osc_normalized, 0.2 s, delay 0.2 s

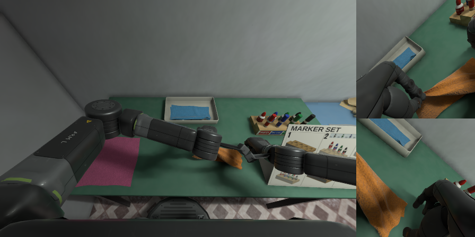R 325 -315 86, -1 0 -100, 100 0 -1, 26, tips 15 16 125, 15 71 126, 6 44 75, -10 40 66, -21 39 59. L 339 -132 148, 0 -7 -100, -97 24 -1, 0, tips 14 -41 121, 24 -43 123, 6 -53 123, -10 -43 56, -22 -42 51. Base. Head 0 52. Camera 66 -3 677, 62 0 -79, 0 -100 0

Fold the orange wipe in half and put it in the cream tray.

[-0.018, 0.022, -0.068, 0.000, 0.000, 0.000, 0.55, -0.001, 0.009, 0.001, 0.002, -0.006, -0.003, 0.000, 0.000, 0.000, 0.000, 0.000, 0.000, 0.000, 0.000, 0.000, 0.000, 0.000, 0.000, 0.000, 0.000, 0.000, 1.00, 0.000, 0.000, 0.000, 0.000, 0.000, 0.000, 0.000, 0.000, 0.000, 0.000, 0.000, 0.000, 0.000, 0.000, 0.000, 0.000, 0.000, 0.000, 0.000, 0.000]
